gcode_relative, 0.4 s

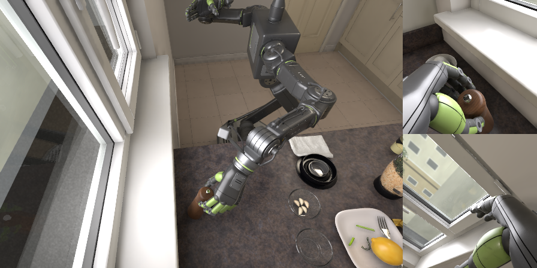R 362 99 377, 5 100 -6, 100 -5 6, 96, tips 15 -12 123, 21 106 124, 4 106 125, -13 107 122, -28 104 102. L 357 798 162, 57 -11 -81, -21 -98 -1, 41, tips 15 -20 124, 22 -75 125, 4 -76 125, -12 -70 122, -27 -73 109. Camera 357 1016 728, 2 -61 -79, -100 0 -2

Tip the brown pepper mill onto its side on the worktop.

T1 G91 G1 X-0.4 Y0.1 Z0.1
T2 G91 G1 X-31.8 Y-22.3 Z0.2 A0.0 B0.0 C-13.3 S25.9
